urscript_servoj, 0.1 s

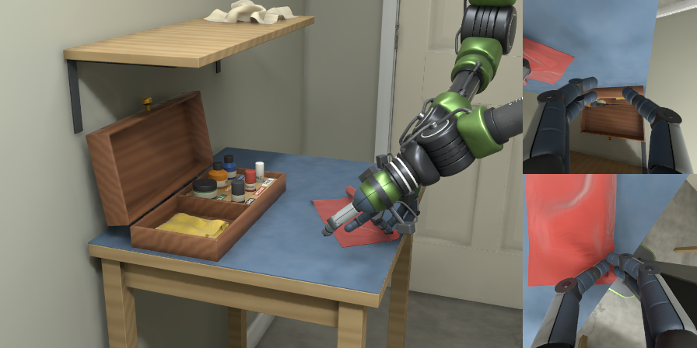R joints -77 -7 78 -38 -62 -134, 225 35 21, 11 -38 -92, -78 -61 16, 0, tips 0 -8 146, 12 4 147, -12 11 148. L joints -11 -42 101 -76 -30 -28, 298 211 87, 63 -29 -72, 43 91 0, 35, tips 0 27 145, 12 -25 147, -12 -25 147. Torso joints 839. Base. Camera 92 1270 559, 30 -90 -33, -95 -31 0
servoj([-1.3514, -0.1153, 1.3537, -0.6685, -1.0771, -2.3426]) # right
rq_move(255) # right
set_thumb([0.000, -0.008, 0.146]) # right
set_index([0.012, 0.004, 0.147]) # right
set_middle([-0.012, 0.011, 0.148]) # right
servoj([-0.1897, -0.7358, 1.7597, -1.3298, -0.5319, -0.4845]) # left
rq_move(184) # left
set_thumb([0.000, 0.027, 0.145]) # left
set_index([0.012, -0.025, 0.147]) # left
set_middle([-0.012, -0.025, 0.147]) # left
set_torso([0.839])
set_base([0.000, 0.000, 0.0000])

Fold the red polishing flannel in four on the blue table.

servoj([-1.3512, -0.1138, 1.3527, -0.6713, -1.0759, -2.3411]) # right
set_thumb([0.000, -0.002, 0.146]) # right
set_index([0.012, 0.000, 0.147]) # right
set_middle([-0.012, 0.002, 0.147]) # right
servoj([-0.1860, -0.7357, 1.7608, -1.3284, -0.5291, -0.4883]) # left
set_thumb([0.000, 0.026, 0.145]) # left
set_index([0.012, -0.026, 0.147]) # left
